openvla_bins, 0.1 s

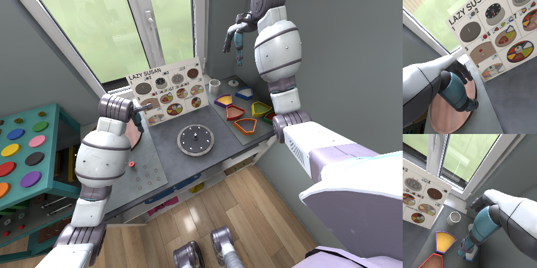R 160 -403 686, 1 56 83, -37 -77 52, 119, tips 21 -14 152, 30 130 154, 6 130 155. L -323 -51 695, -1 56 83, 51 71 -48, 60, tips 22 -18 153, 34 -98 155, 9 -98 155. Base. Head -22 56. Camera 673, 0 -55 -83

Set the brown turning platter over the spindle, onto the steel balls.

128 128 128 128 128 128 255 128 128 128 128 128 128 128 128 128 109 131 132 128 128 128 128 128 128 128 128 128 128 128 128 128 128 128 128 128 128
